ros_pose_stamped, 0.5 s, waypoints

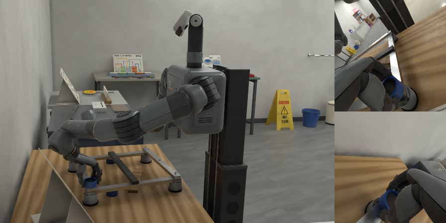R 527 -378 93, 3 -2 -100, 55 -83 3, 41, tips 17 19 123, 26 75 124, 6 78 125, -15 71 121. L 471 -7 92, -4 -4 -100, 92 39 -6, 41, tips 17 -20 123, 26 -77 125, 6 -77 125, -15 -70 121. Base. Camera 546 1445 712, -25 -94 -22, -97 25 3
right_pose: {position: {x: 0.5273, y: -0.3784, z: 0.0934}, orientation: {x: 0.958, y: 0.288, z: 0.009, w: 0.013}}
right_gripper: {position: 0.0413}
right_thumb: {thumb_x: 0.0174, thumb_y: 0.0187, thumb_z: 0.1234}
right_index: {index_x: 0.0261, index_y: 0.0750, index_z: 0.1241}
right_middle: {middle_x: 0.0056, middle_y: 0.0779, middle_z: 0.1249}
right_ring: {ring_x: -0.0148, ring_y: 0.0712, ring_z: 0.1207}
left_pose: {position: {x: 0.4705, y: -0.0070, z: 0.0919}, orientation: {x: -0.552, y: -0.834, z: 0.028, w: 0.008}}
left_gripper: {position: 0.0410}
left_thumb: {thumb_x: 0.0167, thumb_y: -0.0196, thumb_z: 0.1229}
left_index: {index_x: 0.0263, index_y: -0.0774, index_z: 0.1248}
left_middle: {middle_x: 0.0056, middle_y: -0.0768, middle_z: 0.1247}
left_ring: {ring_x: -0.0146, ring_y: -0.0701, ring_z: 0.1211}
base: {forward: 0.0000, left: 0.0000, turn_left: 0.000}

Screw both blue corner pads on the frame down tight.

right_pose: {position: {x: 0.5297, y: -0.3786, z: 0.0923}, orientation: {x: 0.971, y: 0.240, z: 0.009, w: 0.012}}
right_gripper: {position: 0.0268}
right_thumb: {thumb_x: 0.0230, thumb_y: 0.0506, thumb_z: 0.1141}
right_index: {index_x: 0.0251, index_y: 0.0590, index_z: 0.1205}
right_middle: {middle_x: 0.0056, middle_y: 0.0656, middle_z: 0.1222}
right_ring: {ring_x: -0.0148, ring_y: 0.0674, ring_z: 0.1198}
left_pose: {position: {x: 0.4707, y: -0.0082, z: 0.0917}, orientation: {x: -0.555, y: -0.831, z: 0.027, w: 0.008}}
left_gripper: {position: 0.0265}
left_thumb: {thumb_x: 0.0166, thumb_y: -0.0483, thumb_z: 0.1150}
left_index: {index_x: 0.0253, index_y: -0.0564, index_z: 0.1205}
left_middle: {middle_x: 0.0056, middle_y: -0.0657, middle_z: 0.1215}
left_ring: {ring_x: -0.0150, ring_y: -0.0709, ring_z: 0.1211}
base: {forward: 0.0001, left: 0.0000, turn_left: 0.000}
